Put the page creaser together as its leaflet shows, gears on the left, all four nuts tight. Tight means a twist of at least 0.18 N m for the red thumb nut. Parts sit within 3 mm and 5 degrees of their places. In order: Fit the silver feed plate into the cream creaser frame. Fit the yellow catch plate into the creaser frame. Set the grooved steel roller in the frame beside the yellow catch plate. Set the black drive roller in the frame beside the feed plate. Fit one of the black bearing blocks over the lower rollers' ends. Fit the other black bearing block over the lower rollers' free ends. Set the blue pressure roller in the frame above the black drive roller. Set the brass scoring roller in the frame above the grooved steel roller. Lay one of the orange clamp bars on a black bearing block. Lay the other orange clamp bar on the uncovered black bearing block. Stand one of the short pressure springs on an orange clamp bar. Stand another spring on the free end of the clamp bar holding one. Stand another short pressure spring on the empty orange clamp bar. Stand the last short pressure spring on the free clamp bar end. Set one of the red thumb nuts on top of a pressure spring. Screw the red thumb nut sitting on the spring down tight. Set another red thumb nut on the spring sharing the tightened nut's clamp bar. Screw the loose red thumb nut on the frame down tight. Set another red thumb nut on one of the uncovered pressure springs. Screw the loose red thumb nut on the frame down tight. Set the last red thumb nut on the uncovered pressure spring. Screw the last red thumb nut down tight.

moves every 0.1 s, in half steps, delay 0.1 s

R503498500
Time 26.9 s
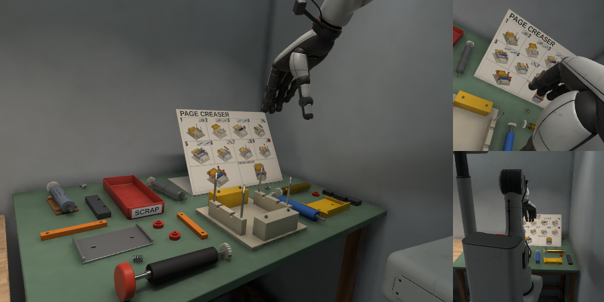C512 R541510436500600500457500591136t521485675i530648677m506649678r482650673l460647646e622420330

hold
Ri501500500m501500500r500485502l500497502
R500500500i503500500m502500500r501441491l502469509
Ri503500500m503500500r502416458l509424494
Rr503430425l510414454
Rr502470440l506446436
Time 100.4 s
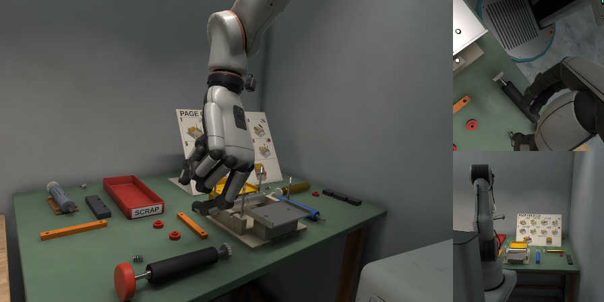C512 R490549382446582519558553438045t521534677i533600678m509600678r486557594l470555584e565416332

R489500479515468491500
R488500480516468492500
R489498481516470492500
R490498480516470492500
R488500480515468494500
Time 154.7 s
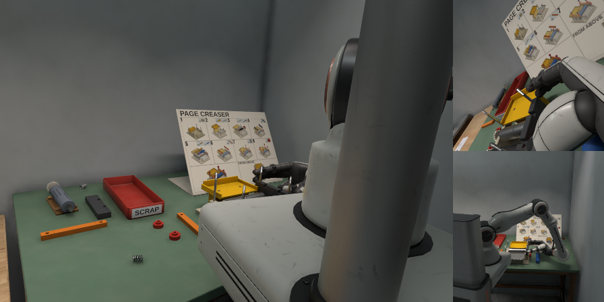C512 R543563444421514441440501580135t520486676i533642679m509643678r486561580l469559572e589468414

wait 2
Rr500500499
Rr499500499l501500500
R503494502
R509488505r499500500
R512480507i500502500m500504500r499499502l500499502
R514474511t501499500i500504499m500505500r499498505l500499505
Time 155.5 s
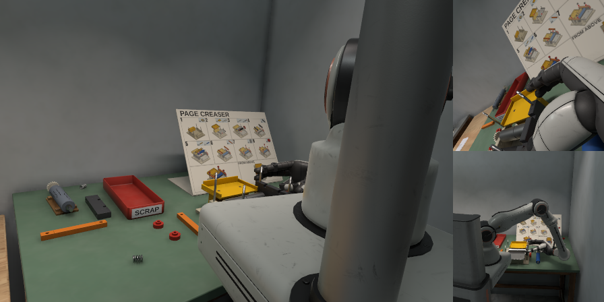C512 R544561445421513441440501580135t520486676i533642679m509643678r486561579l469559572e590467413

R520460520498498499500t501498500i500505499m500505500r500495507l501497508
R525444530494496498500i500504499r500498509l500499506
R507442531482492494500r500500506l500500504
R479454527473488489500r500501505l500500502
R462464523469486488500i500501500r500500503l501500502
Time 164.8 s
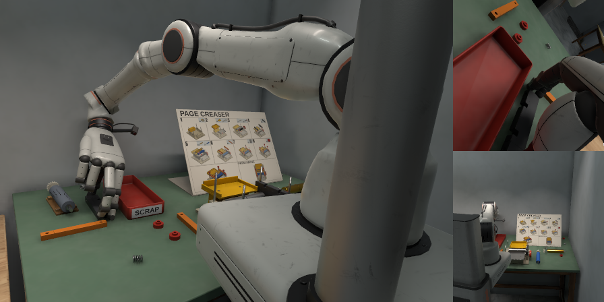C512 R422581432480597484561500421130t522491676i533645678m509640677r486557594l470555584e483483400

Rt501544502m500481500r500500496l501501496
R503502500t502545502i499481504m500481500r500500496l501501496
Rr500500496
Rr500501496l500501497
Rr500501496l500501497
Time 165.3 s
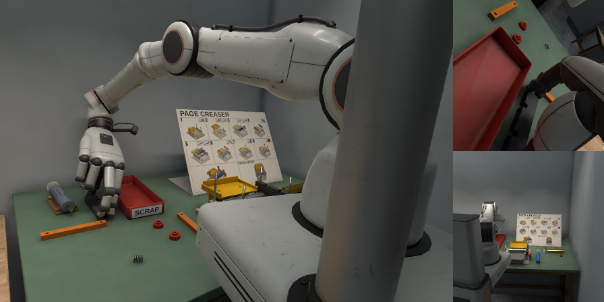C512 R422581432480597484561499421127t521492677i533641679m509639678r486557587l470557578e483483400

hold
R503498500500500500500r499501496l500501497
R503494500
R503488500502500501500
R504470501500498503500r500502498l500501499
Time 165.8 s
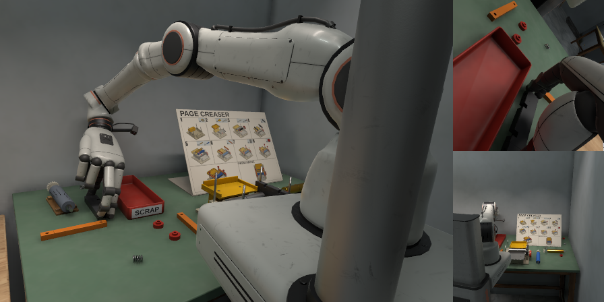C512 R422581432481597484561499421127t521492677i533641679m509639678r486558581l469559574e483484400

R509452502
R516446502498490506500
R523452500495478514500
R527460498492470517500
R527464498492468517500
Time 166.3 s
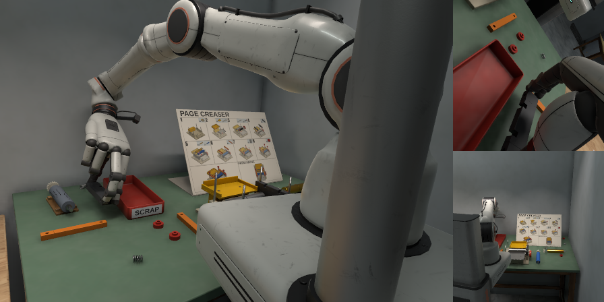C512 R425570433476595481567502426127t521492677i533641679m509639678r486560580l469560573e485473399

R525470497492468517500
R525472497492468517500
R525472497491470515500
R524472498491470515500t503544502m499481500r499501499
R524474498492468517500
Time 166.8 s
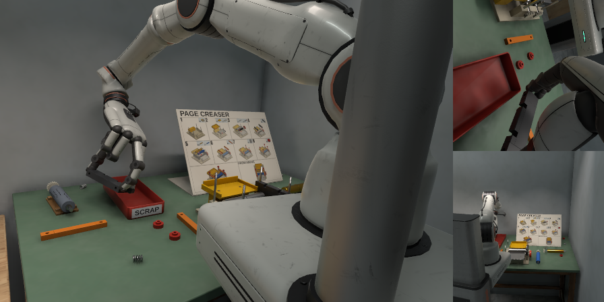C512 R431562432468588465585511449127t521492677i533641679m509639678r486560580l469560573e489462398

R525476497492468517500
R525476497492470517500
R524478498491470515500
R524478498491470515500
R522480497492470517500
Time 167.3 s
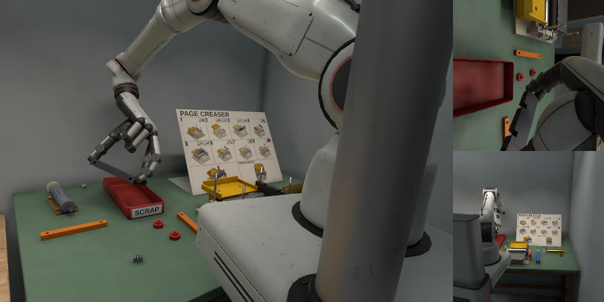C512 R437555430467579448594523475127t522492677i533641679m509639678r485561579l469560572e493456397

R522480497491468518500
R524482496489468517500
R522482497491470515500
R522482497491470515500
R522484497491470515500
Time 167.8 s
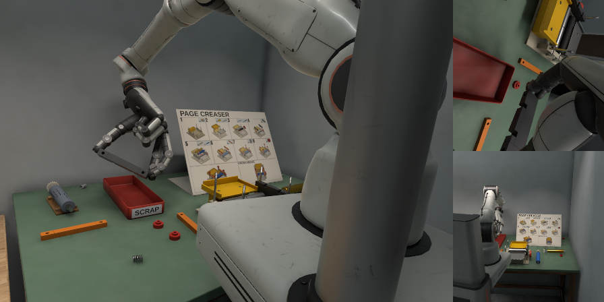C512 R443549429472568432593538500127t522492677i533641679m509639678r485561579l469560572e496451397

R522484497491468515500
R522484497491468515500
R521486496491470515500
R521488496489470514500
R520488498489470514500
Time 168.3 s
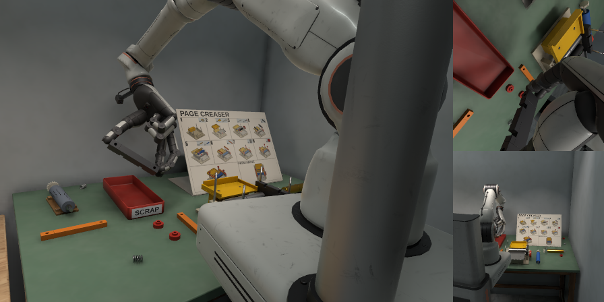C512 R449545428485557419582553522127t522492677i533641679m509639678r485561579l469560572e498449396

R520488498489468514500
R519490495489468514500
R518490494487468513500
R519490495487470513500
R519492495487470513500t501544502
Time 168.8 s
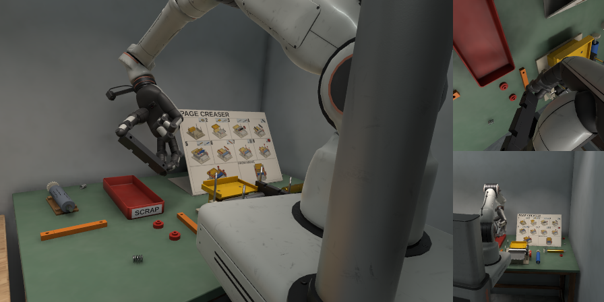C512 R455542426504546412564567538127t522492677i533641679m509639678r485561579l469560572e498448396

R519492495487470513500
R518492494487468513500
R518492494487468510500
R518494494487468510500
R518496494486470512500
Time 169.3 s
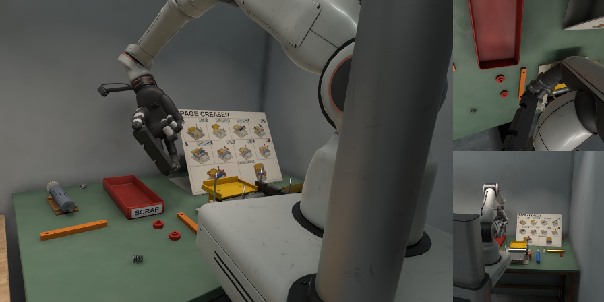C512 R461540425526537411543578545127t522492677i533641679m509639678r485561579l469560572e498448396

R518494494484470511500
R518494494484470511500
R516496492485468509500
R517496491484468508500
R517498491481468508500
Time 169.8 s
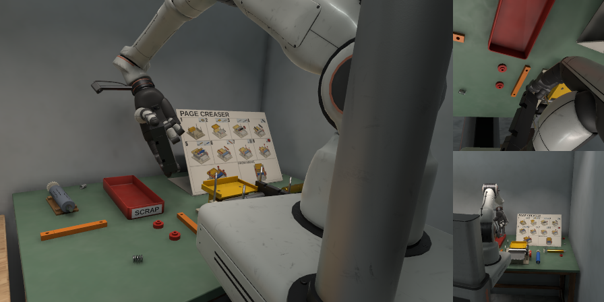C512 R466538424547528416523587543127t522492677i533641679m509639678r485561579l469560572e497448395

R517498491481470508500
R517498491482470506500
R517498491482470506500
R517498491481470505500
R517498491481472505500
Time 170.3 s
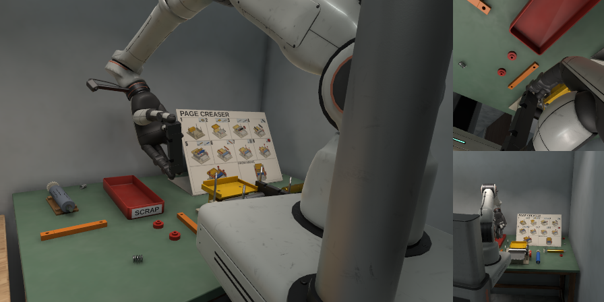C512 R471538422571518432504596529127t522492677i533641679m509639678r485561579l469560572e495449393

R519500489481472505500
R519500489479470504500
R517500491479470504500
R517500491479472504500
R519500489478472503500t500544502
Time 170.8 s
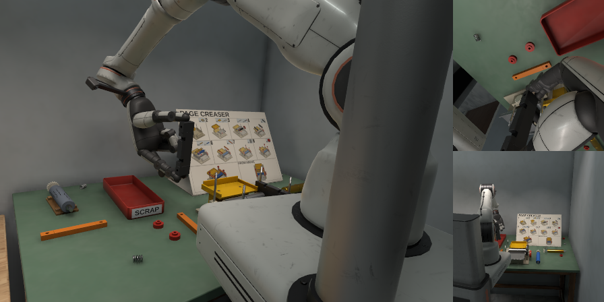C512 R476538421587510452494599509127t522492677i533641679m509639678r485561579l469560572e493449391

R519500489476472502500
R519502489476472502500
R519502489476474502500
R519500489476474502500
R519502489474474500500
